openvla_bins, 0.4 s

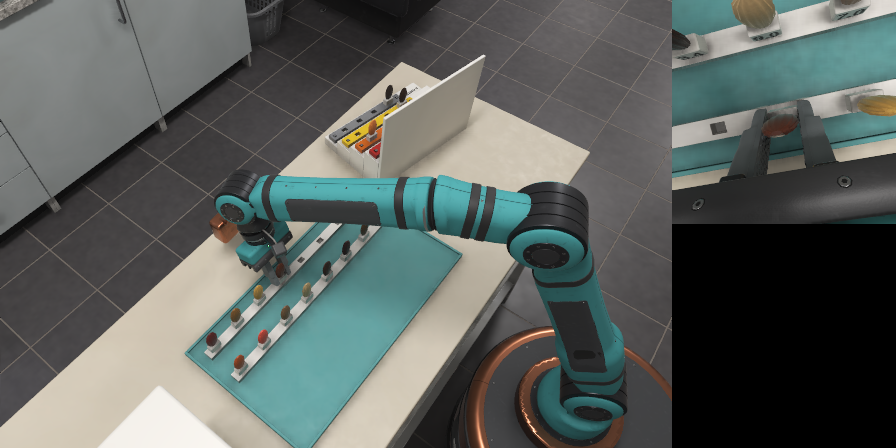R -121 109 1220, 26 72 65, -62 64 -45, 25. Base. Camera 1096, 0 -58 -81

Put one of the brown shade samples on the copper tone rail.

129 116 114 128 128 128 40 128 128 128
